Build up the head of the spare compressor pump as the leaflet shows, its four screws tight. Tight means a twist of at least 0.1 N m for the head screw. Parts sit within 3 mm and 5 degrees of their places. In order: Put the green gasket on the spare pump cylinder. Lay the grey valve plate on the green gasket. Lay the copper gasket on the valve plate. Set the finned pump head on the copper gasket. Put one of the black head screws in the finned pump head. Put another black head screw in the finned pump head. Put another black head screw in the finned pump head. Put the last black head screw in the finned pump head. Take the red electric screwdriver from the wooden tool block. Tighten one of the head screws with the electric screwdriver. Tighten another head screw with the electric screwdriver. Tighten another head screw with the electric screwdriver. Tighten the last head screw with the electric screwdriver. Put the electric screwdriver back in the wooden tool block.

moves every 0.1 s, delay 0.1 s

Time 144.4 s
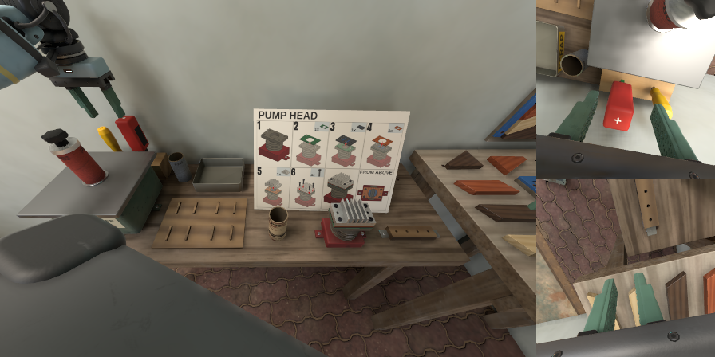C548 R630578297499600500502500600022e634541222 L398567367499600500400499502062e377537299 E524547

hold
hold
hold
hold
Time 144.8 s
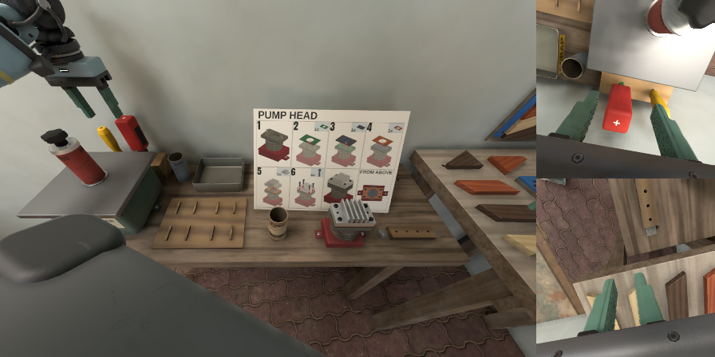C548 R630578297499600500502500600022e634541222 L398567367499600500400499502062e377537298 E524547

hold
hold
hold
hold
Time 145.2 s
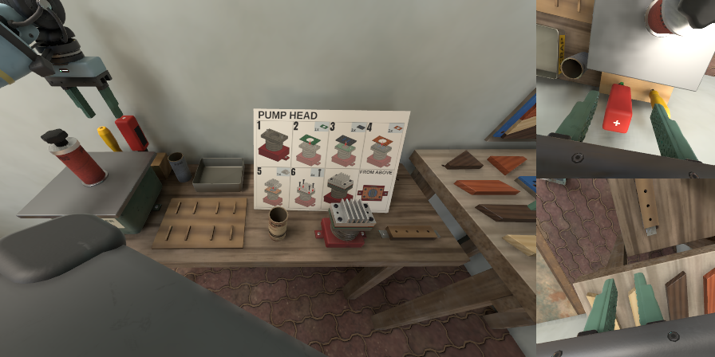C548 R630578297500600500502500600022e634541222 L398567367499600500400499502062e377537298 E524547

done
